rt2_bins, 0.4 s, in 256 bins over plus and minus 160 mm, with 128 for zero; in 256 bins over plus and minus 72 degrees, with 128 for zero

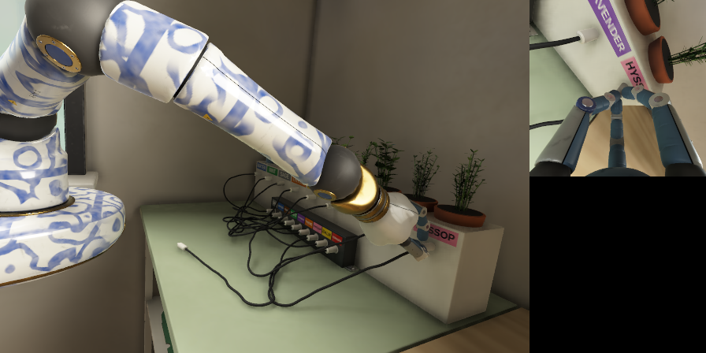R 689 -342 134, 86 5 -51, 30 -86 42, 4, tips 0 -4 147, 14 8 146, -9 3 147. Base. Camera 213 -677 321, 44 88 -17, 90 -43 8

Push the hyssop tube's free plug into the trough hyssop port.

0 123 128 128 128 128 128 255 128 129 128 128 128 128 129 128 128 128 128 128
